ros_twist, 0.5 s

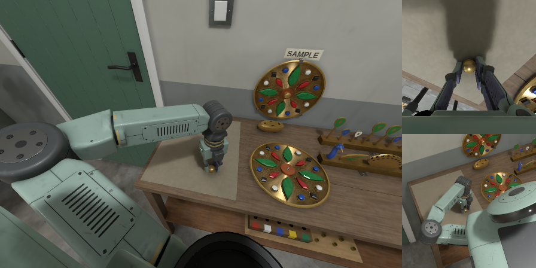R 550 131 807, 0 0 -100, 71 -71 0, 27. Base. Camera 231 33 1308, 65 29 -70, 41 -91 0

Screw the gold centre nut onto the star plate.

twist: {linear: {x: 0.016, y: -0.037, z: 0.044}, angular: {x: 0.00, y: 0.00, z: 0.12}}
gripper: {position: 0.015}
cmd_vel: {linear: {x: 0.000, y: 0.000}, angular: {z: 0.000}}
